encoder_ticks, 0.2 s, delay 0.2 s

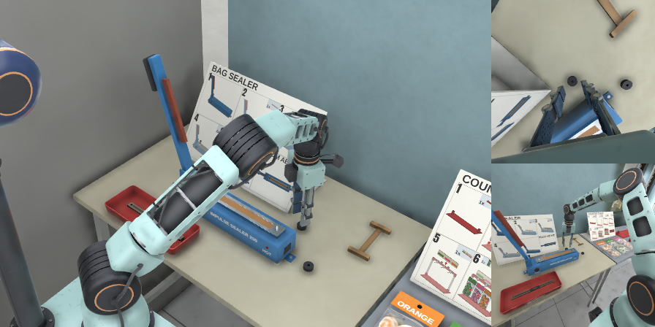R joints 32 47 37 83 -30 61 -137, 595 -84 63, 0 0 -100, -52 -86 0, 41. Torso joints 286. Base. Camera -425 -657 1143, 63 47 -62, 61 -80 1
2415,2580,2475,2991,1703,2740,486,41,286,0,0,2048

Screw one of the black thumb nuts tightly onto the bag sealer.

2404,2616,2458,2983,1687,2712,490,37,286,0,0,2048
